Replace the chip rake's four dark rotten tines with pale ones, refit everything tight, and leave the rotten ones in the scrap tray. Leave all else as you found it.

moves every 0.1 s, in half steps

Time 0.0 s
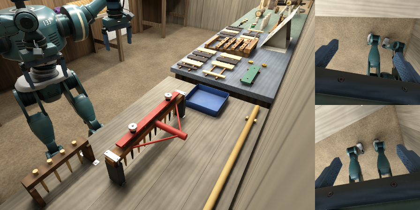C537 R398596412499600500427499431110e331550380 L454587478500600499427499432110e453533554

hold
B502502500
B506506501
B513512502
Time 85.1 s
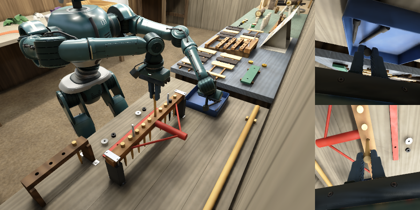C537 R495617411500600500418500557015e424557388 L572658465536577553417500556014e527585500

R500594500 L495532491
R500590500 L495528491
R500568500 L496518496
R500544500
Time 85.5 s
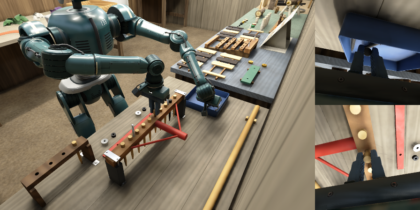C537 R495635411500600500417500556015e426565388 L571664464537576553417500556014e525589497

R500520500 L500500500
hold
hold
hold
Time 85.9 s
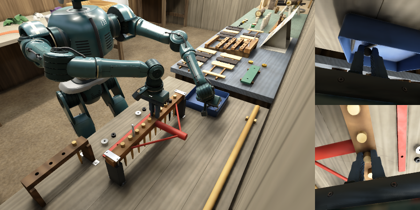C537 R495638411500600500417500556015e426567388 L571664464537577553417500556014e525589497

hold
R500500500500500500513 L500500500500500500513
hold
hold
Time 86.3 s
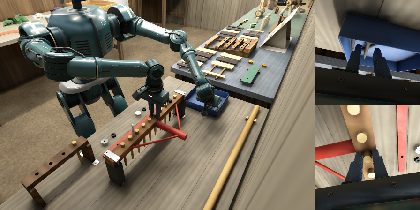C537 R495638411500600500417500556025e426567388 L571664464537577553417500556027e525589497

hold
hold
R500498500
R500486500 L500488500
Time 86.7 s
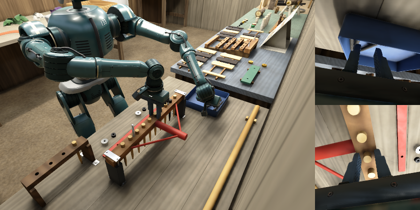C537 R495638411500600500417500556028e426567388 L571664464537577553417500556027e525589497

R500466500 L500468500
R500440500500500500503 L500442500494500502503
R497416500 L499422499485500510500e523444544
R476416492 L496408496478500517500e524438554
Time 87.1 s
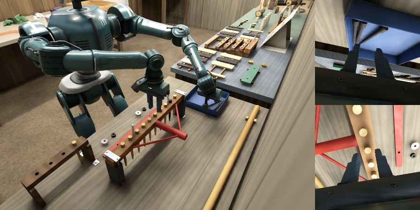C537 R495626411500600500417500557031e424561388 L571653463535580549418501557030e528581502

R442440474 L489404494475500520500e521442559
R414470461 L482406489472500520500e515452556
R405488456 L475406484470498521500e510456550
R403498458 L464414481470498521500e506462543
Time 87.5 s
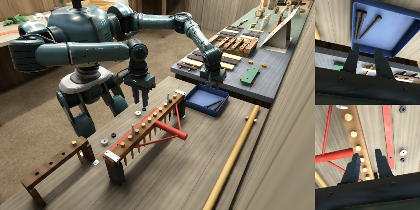C537 R480618404501600500417501556031e409555379 L568633461522592531417501556030e531570514

R402500456 L450420474470500521500
R402502456 L435430467472500520500
R403502455 L423448462472500520500
R403502455e396504483 L413466457470500521500
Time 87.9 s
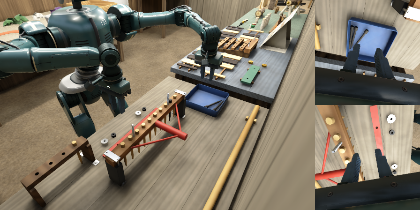C537 R459618395501600500417501556031e388556372 L555617454508599510417501556030e532565522

R402500456e396504491 L406482455472500522500
R403500458 L403494455472500522500
R403502458 L402498453470500521500e502510514
R402506456 L401500452470500521500e502514514
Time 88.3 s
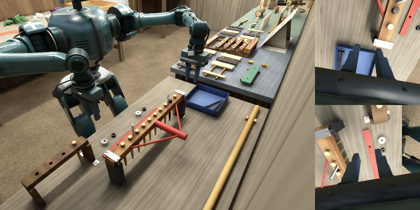C537 R438618386501600500417500556031e364558371 L534615445493599488417500556030e532567525

R405510456 L402500453470500521500e501514510
R417532461 L412516458475500520500
R445560474 L430538466482500513500
R471572486 L455552476488500508500
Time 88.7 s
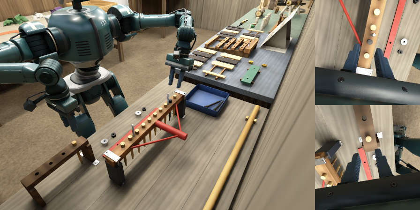C537 R421625378501600501417500556031e346566374 L516618436481594471417500556030e533572526

R490564495 L481554490
R499542499499500501500 L496540498
L499520501
R500504500 L500504500
